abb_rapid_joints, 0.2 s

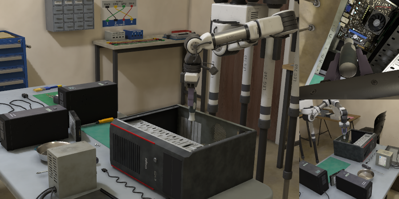R joints -84 111 93 125 73 76 -165, 608 136 242, 0 -1 -100, 80 60 -1, 31. Torso joints 674. Base. Camera 1837 1256 731, -64 -71 -28, -75 67 1
MoveAbsJ [-83.6,111.5,92.9,124.6,73.1,75.7,-165.2], vmax, fine, tool0;
g_MoveTo 31.0;
Set_torso [674.3];
Set_base [0.0,0.0,0.0];

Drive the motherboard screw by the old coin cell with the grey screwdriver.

MoveAbsJ [-83.6,111.3,93.1,124.6,73.3,75.6,-165.0], vmax, fine, tool0;
g_MoveTo 21.6;
Set_base [0.0,-0.1,0.0];
